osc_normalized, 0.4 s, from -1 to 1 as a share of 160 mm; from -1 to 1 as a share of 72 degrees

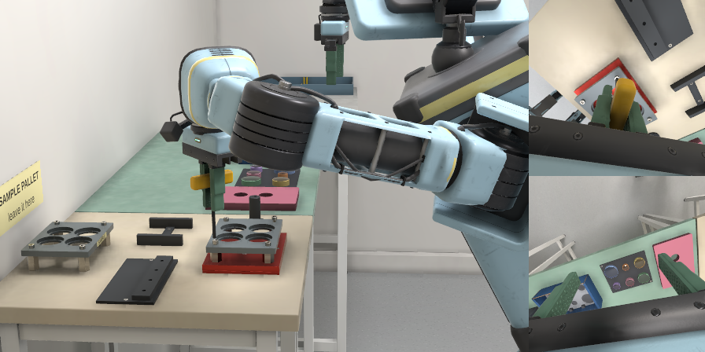R 375 -398 247, 0 0 -100, 0 100 0, 110. L 497 166 119, 0 0 -100, 74 -68 0, 15. Base. Camera 127 1398 511, 22 -94 -26, -98 -22 -2

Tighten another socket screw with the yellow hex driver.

[0.000, 0.000, 0.000, 0.000, 0.000, 0.000, -1.00, -0.003, -0.001, 0.004, 0.001, -0.002, 0.673, 0.99, 0.000, 0.000, 0.000]
